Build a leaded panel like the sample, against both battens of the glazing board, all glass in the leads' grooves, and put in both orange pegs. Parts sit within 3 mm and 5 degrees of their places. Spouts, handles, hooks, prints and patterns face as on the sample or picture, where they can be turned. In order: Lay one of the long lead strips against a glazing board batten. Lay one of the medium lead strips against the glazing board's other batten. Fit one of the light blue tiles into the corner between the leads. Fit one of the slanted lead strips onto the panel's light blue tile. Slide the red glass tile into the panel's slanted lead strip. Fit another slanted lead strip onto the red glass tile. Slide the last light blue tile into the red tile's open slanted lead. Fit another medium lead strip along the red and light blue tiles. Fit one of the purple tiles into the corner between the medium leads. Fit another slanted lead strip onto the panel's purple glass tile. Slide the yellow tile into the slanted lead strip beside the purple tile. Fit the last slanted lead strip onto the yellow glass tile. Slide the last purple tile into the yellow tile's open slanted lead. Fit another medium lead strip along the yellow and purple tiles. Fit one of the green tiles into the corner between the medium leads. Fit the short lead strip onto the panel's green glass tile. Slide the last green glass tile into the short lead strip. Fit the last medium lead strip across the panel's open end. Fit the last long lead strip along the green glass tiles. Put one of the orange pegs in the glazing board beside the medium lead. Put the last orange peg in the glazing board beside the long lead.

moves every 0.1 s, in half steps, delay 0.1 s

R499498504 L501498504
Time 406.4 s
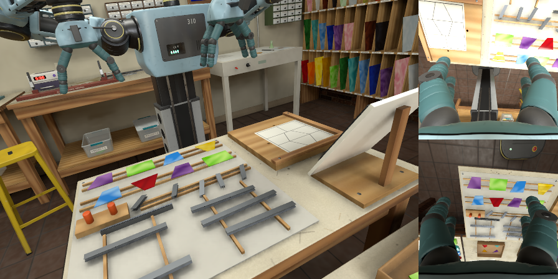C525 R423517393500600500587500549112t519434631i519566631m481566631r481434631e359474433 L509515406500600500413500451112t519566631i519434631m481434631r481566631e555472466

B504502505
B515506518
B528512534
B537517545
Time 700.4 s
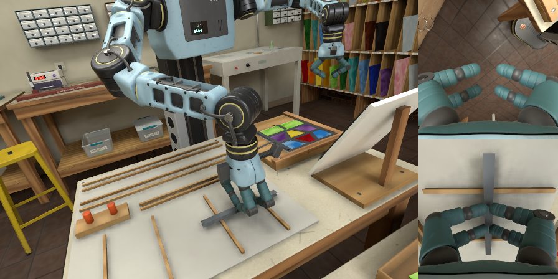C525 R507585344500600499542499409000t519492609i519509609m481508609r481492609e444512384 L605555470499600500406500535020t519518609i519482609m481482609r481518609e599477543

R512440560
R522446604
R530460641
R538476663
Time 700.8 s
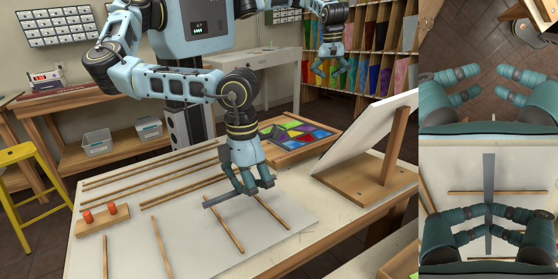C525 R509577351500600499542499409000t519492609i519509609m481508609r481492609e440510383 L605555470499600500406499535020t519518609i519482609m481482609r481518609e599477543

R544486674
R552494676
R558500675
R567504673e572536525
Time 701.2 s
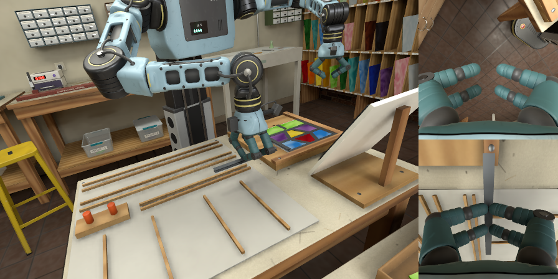C525 R516574377500600498542499409000t519492609i519509609m481508609r481492609e440513385 L605555470499600500406499535020t519518609i519482609m481482609r481518609e599477543

R571508672
R574510668
R574512666
R574512666
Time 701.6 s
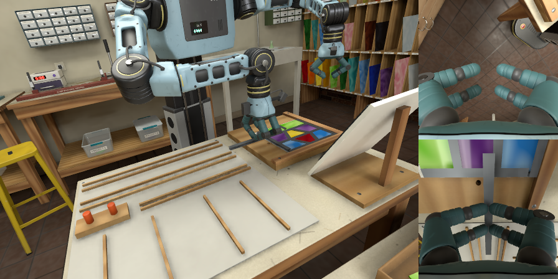C525 R526575400500600499542499409000t519492609i519509609m481508609r481492609e453520390 L605555470500600500406500535020t519518609i519482609m481482609r481518609e599477543

R573510662
R565510650e597520573
R555508630e584512568
R541506598
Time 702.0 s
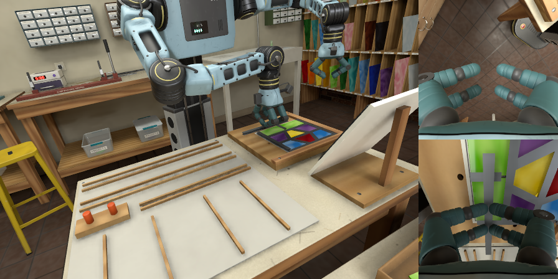C525 R540578429499600499542499409000t519492609i519509609m481508609r481492609e470525400 L605555470499600500406500535020t519518609i519482609m481482609r481518609e599477543

R528504571
R516500540
hold
R501498506
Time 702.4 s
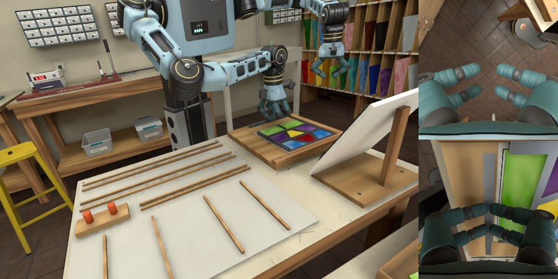C525 R546579442500600499542499409000t519492609i519509609m481508609r481492609e478526408 L605555470499600500406499535020t519518609i519482609m481482609r481518609e599477543

hold
hold
R497510504
R499520504502498498500
R501524506
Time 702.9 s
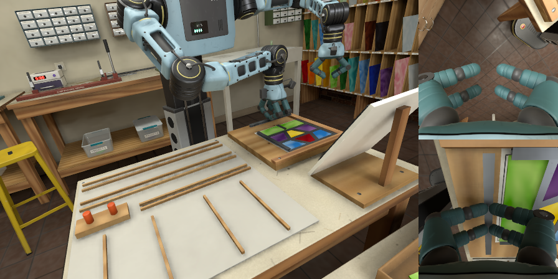C525 R547579443500600499542499409000t519492609i519509609m481508609r481492609e479526409 L605555470499600500406499535020t519518609i519482609m481482609r481518609e599477543

R505522505
R505518505
R505514505
R504510503
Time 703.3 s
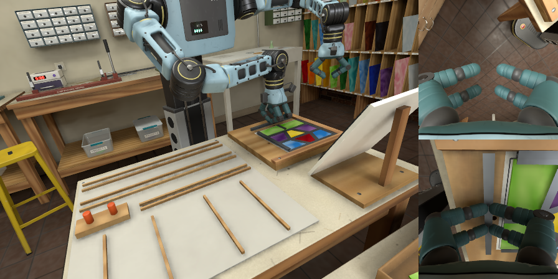C525 R548582444500600500543500410000t519492609i519509609m481508609r481492609e479527410 L605555470499600500406499535020t519518609i519482609m481482609r481518609e599477543

hold
hold
hold
hold
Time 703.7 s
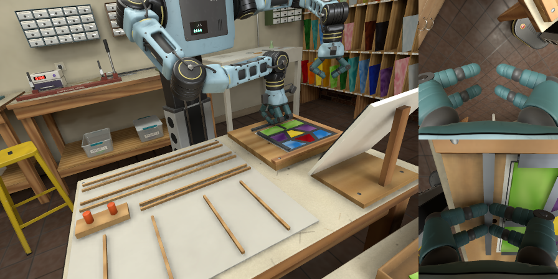C525 R548583444500600500543500410000t519492609i519509609m481508609r481492609e479527411 L605555470500600500406500535020t519518609i519482609m481482609r481518609e599477543

R500500500
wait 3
Rt500502498i500497498m500497499r500502499
Rt500501500i500499500m500499500r500501500
Rt500498500i500502500m500502500r500498500
Rt500496500i500504500m500504500r500496500
Rt500491500i500509500m500509500r500491500
Rt500487500i500512500m500513500r500484500
Rr500488500
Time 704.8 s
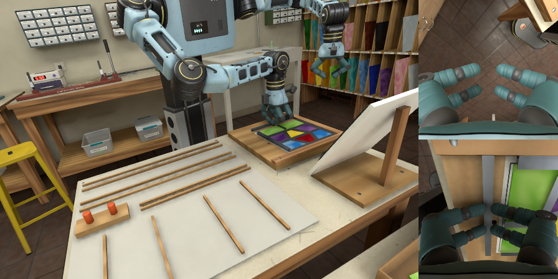C525 R549584444500600500543500410008t519488609i519512609m481512609r481488609e479527411 L605555470499600500406499535020t519518609i519482609m481482609r481518609e599477543

Rr500493500
Rr500499500
Rm500501500
R496498499498500500500
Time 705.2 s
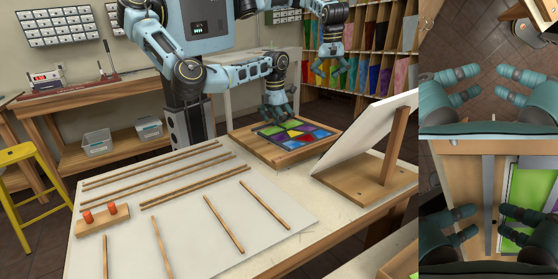C525 R549584444501600500543500410027t519478609i519521609m481522609r481477609e479527411 L605555470499600500406500535020t519518609i519482609m481482609r481518609e599477543

R494500499495500497500
R492500498487500493500
R489498496480502490500
R487496493474502489500
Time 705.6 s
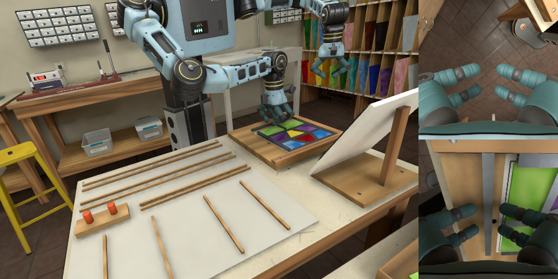C525 R548584444502600496543496410028t519478609i519522609m481522609r481478609e479527410 L605555470499600500406499535020t519518609i519482609m481482609r481518609e599477543

R485494493472502488500
R491494486476502489500
R501496474
R510498463491500496500
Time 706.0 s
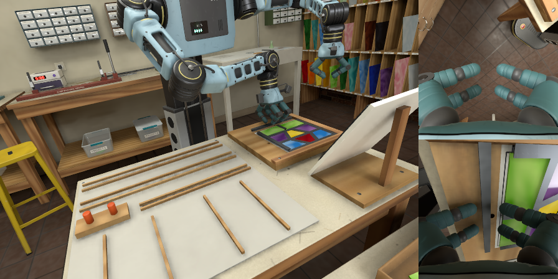C525 R547583442508598482541480411028t519478609i519522609m481522609r481478609e478527410 L605555470499600500406499535020t519518609i519482609m481482609r481518609e599477543

R514498460496500497500
R514498462
R513498468
R509498475
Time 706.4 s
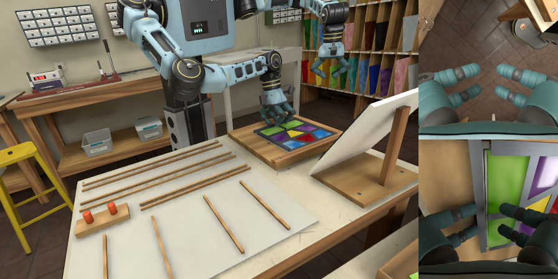C525 R549583436510597480541478411028t519478609i519522609m481522609r481478609e478526408 L605555470499600500406499535020t519518609i519482609m481482609r481518609e599477543

hold
R499498496
R493498507
R489494514
